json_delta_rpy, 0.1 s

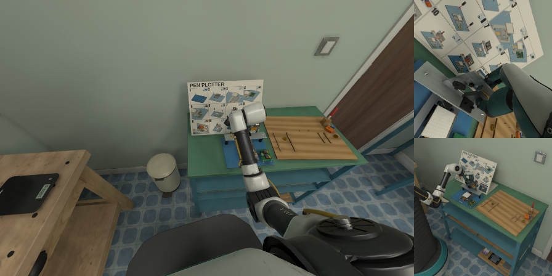R 524 -363 136, -2 -33 -94, 98 -18 4, 6, tips 14 36 124, 23 56 125, 6 57 125, -10 43 56, -22 42 51. Base. Head -15 48. Camera 81 -23 655, 62 -17 -76, -26 -97 1

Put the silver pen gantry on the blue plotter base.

{"arm": {"grip": 0.00}}
